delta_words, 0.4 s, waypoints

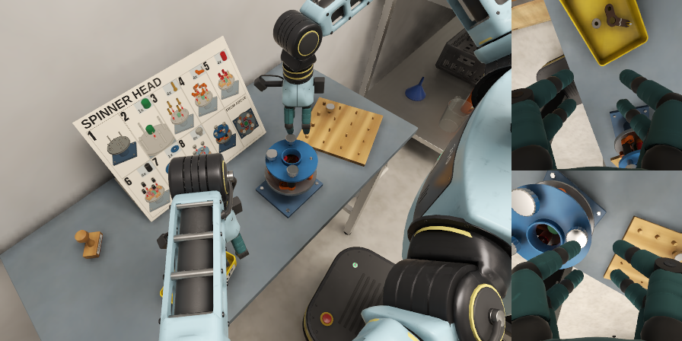R 74 552 513, 7 100 -2, 13 1 99, 32, tips 18 -24 131, 19 24 131, -19 23 131, -19 -23 131. L -90 564 224, 0 100 1, -50 0 86, 46, tips 19 31 131, 19 -31 131, -19 -32 131, -19 31 131. Base. Camera 739, -4 82 56, 100 5 0

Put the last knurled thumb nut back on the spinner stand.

R right 71 down 46 away 121 ccw 47 tipright 1 open 1t500500500i500500500m500500500r500499500 L tipaway 0 close 1t500500500i500500500m500500500r500500500 B500500500
